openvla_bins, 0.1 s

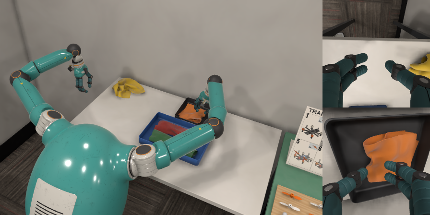R 226 15 1715, -17 60 78, -87 -47 18, 28, tips 0 -23 145, 12 22 147, -12 22 146. L -418 -112 1742, 14 78 61, 44 -60 66, 30, tips 0 24 146, 12 -23 147, -12 -23 147. Base. Camera 1163, 5 -77 -64

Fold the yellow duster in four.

123 123 126 131 129 131 57 128 128 128 128 128 128 128 128 128 128 128 128 128 128 128 60 128 128 128 128 128 128 128 128 128 128 128 128
